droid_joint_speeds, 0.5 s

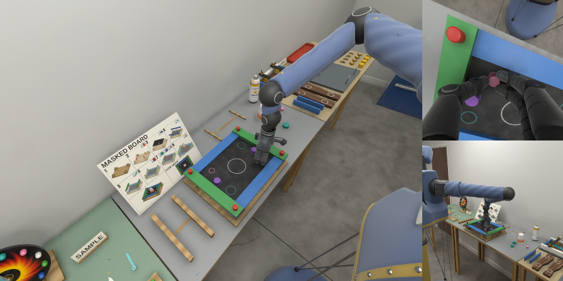R joints 88 62 -112 127 -70 -15 54, 535 -347 971, 1 1 -100, -14 99 1, 13, tips 0 -18 176, 15 17 177, -15 17 177. Torso joints 891. Base. Camera 375 257 1773, 41 -53 -74, -83 -55 -7

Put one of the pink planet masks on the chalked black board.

[0.00, 0.00, 0.00, 0.00, 0.00, 0.00, 0.00, 0.85, 0.000, -0.029, 0.007, 0.000, 0.025, 0.005, 0.000, 0.027, 0.006, 0.000, 0.000, 0.000, 0.000]
